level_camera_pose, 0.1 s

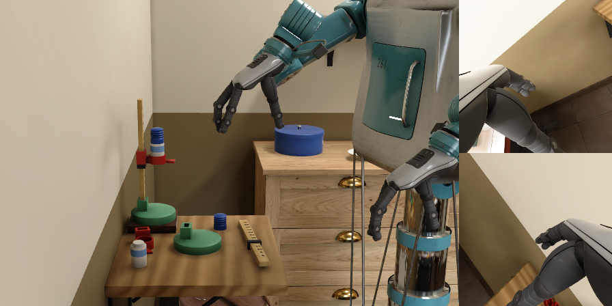R 44 242 1181, 0 100 0, -95 0 -32, 96, tips 15 -12 123, 21 106 124, 4 106 125. L 298 376 989, 0 100 0, 95 0 32, 96, tips 15 12 123, 21 -106 124, 4 -106 125. Base. Camera 610, 0 25 97, 100 -1 0
R511561545500600500405500468096t500500500i500500500m500500500 L574594497500600500595500532096t500500500i500500500m500500500 B500500500

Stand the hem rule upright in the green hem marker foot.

R511566545500600500405500468096 L574600497500600500595500532096
